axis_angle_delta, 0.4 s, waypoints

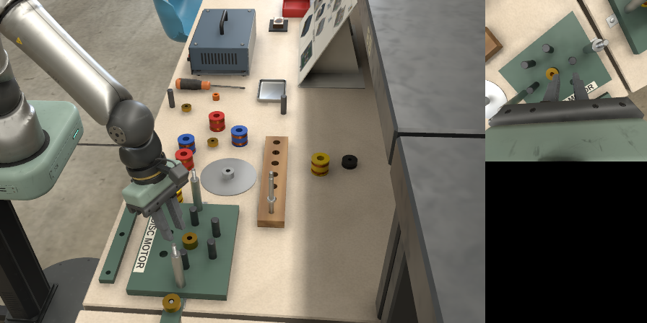R 506 -302 92, 22 -13 -97, -50 -87 0, 23. Camera 726 -933 782, -10 76 -64, 99 10 -4

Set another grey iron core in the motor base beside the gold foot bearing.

position: -7.6 12.9 0.3; rotation: 0.47 0.88 -0.04 3.5; gripper: 3.4
